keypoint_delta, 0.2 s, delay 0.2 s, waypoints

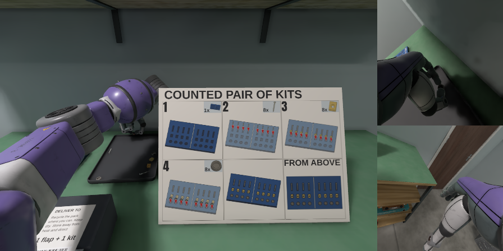R 424 130 -230, 12 98 12, 69 -18 70, 96, tips 15 -12 123, 21 106 124, 4 106 125, -13 107 122. L -217 345 608, -3 100 0, 99 3 -11, 3, tips 18 -33 106, 19 -58 108, 7 -44 66, -10 -41 59. Base. Head 45 27. Camera 370, 0 45 89, 100 0 0

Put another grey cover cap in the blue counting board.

R500500500t500500500i500500500m500500500r500500500 L496496496496499500505499499t500497498i500503499m500500499r499499499 B499500500 E499501
